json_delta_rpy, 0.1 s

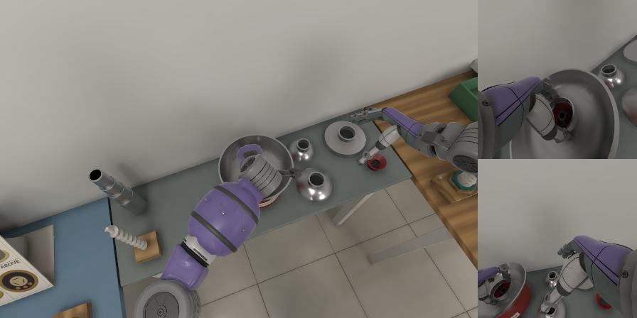R 670 -149 268, 14 63 -76, 98 -22 0, 96, tips 15 -12 123, 21 106 124, 4 106 125, -13 107 122. L 703 92 123, 0 0 -100, -100 -7 0, 68, tips 15 -6 124, 24 -89 125, 6 -89 125, -10 -42 56. Base. Camera 377 139 825, 47 -1 -88, -16 -98 -8

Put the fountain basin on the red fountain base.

{"left": {"position": {"x": 0.1, "y": 0.0, "z": -5.7}, "grip": 0.56}}
